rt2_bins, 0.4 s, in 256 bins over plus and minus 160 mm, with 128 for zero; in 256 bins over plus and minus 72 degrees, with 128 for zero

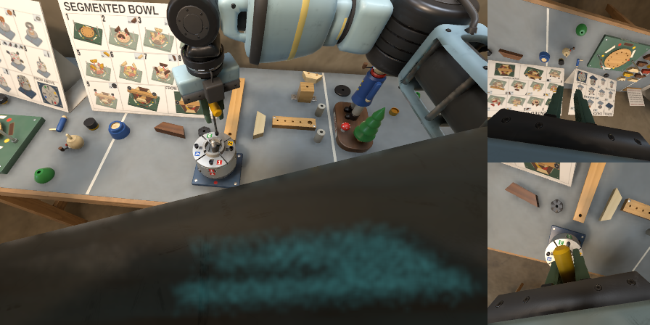R 447 -38 180, 0 0 -100, 16 -99 0, 18. L 467 380 315, 58 -1 -82, 30 94 19, 21. Base. Head -15 60. Camera 110 -17 540, 48 -13 -87, -26 -97 0

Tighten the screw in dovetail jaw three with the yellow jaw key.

0 128 128 126 128 128 128 255 128 128 128 128 128 128 205 128 128 128 128 128
